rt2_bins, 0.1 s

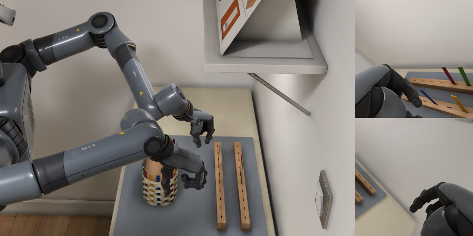R 518 -373 305, 0 0 -100, 100 0 0, 45, tips 17 5 123, 27 88 125, 6 44 74, -13 40 67. L 639 -12 177, 6 -1 -100, -81 -59 -4, 4, tips 17 -31 124, 25 -61 125, 6 -43 74, -13 -40 67. Base. Camera 332 -1339 1134, 14 83 -54, 99 -17 0

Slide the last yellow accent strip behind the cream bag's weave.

0 128 128 128 128 128 128 136 128 128 128 128 128 128 128 128 128 128 128 128 133 120 128 128 129 122 243 128 128 128 128 128 128 128 128 128 128 128 128 128 128 128
